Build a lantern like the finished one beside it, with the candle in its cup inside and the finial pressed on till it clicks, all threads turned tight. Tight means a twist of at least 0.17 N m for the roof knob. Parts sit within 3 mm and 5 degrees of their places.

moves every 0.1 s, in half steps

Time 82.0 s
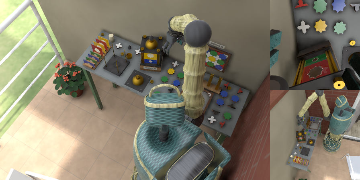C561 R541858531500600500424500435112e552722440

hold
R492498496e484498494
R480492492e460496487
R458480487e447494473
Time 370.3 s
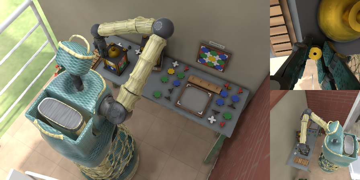C561 R420875539500600500546500411021e521770493

R499506498500616497500
R500506500500616500500
R500506500500618500500e439432471
R502504499499620498500
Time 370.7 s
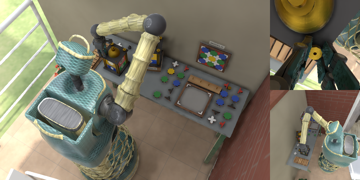C561 R420875539500600500464500407021e510756487

R502504499499620498500e423432466
R502504499500620497500
R502504499500620497500e408436463
R502504499500620497500
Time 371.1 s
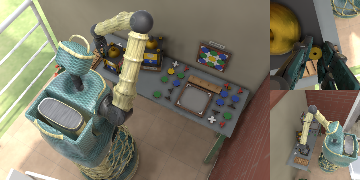C561 R420875539500600500405500468020e493742480

R502504499499620498500
R502504499500620497500e392450462
R502504499500620497500
R502504499500618497500
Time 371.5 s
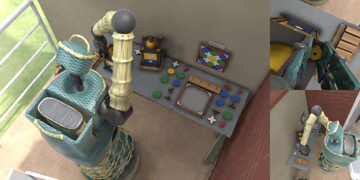C561 R420875539499600500415499552020e472732472

R502504499500620497500e383472464
R502504499500620497500
R502504499500600497500
R502504499500556497500
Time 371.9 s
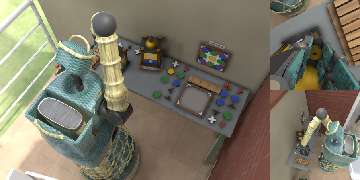C561 R420875539500600500474500597020e450728465

hold
hold
R502504499500502500510
R502504499500502500508
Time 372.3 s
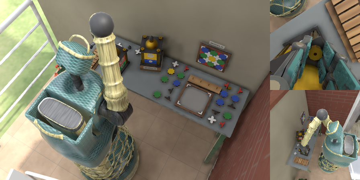C561 R420875539500600500477500597030e447727464

hold
hold
R500500500500498500500
R500492500500464500500
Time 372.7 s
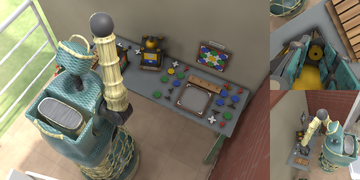C561 R420875539500600500474500596028e447727464

R500484500500420500500e580504511
R501486502500398500500e603512521
R501496502500394500500e605520530
R498502501500394500500
